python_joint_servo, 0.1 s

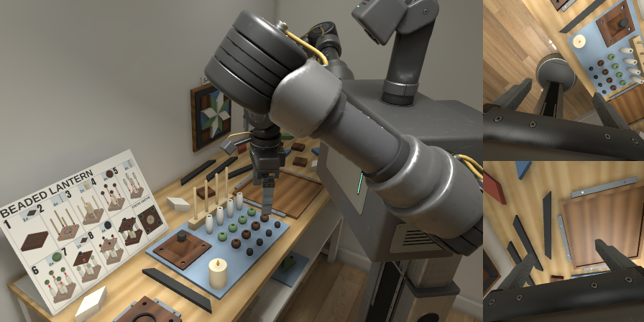R joints 40 114 -65 111 -62 9 42, 207 -668 193, 1 0 -100, -77 63 -1, 110. L joints 124 -3 -92 124 -67 26 -138, 316 -19 333, 0 0 -100, 0 -100 0, 110. Torso joints 786. Base. Camera 457 646 779, -12 -87 -47, -99 12 3
right.servo_j([0.697, 1.993, -1.143, 1.929, -1.082, 0.165, 0.738])
right.gripper.move(0.110)
left.servo_j([2.162, -0.055, -1.599, 2.159, -1.167, 0.448, -2.413])
left.gripper.move(0.110)
torso.move(0.786)
base.move(0.000, 0.000, 0.000)

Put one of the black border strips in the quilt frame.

right.servo_j([0.721, 1.977, -1.182, 1.928, -1.084, 0.144, 0.692])
left.servo_j([2.162, -0.055, -1.599, 2.160, -1.167, 0.447, -2.412])
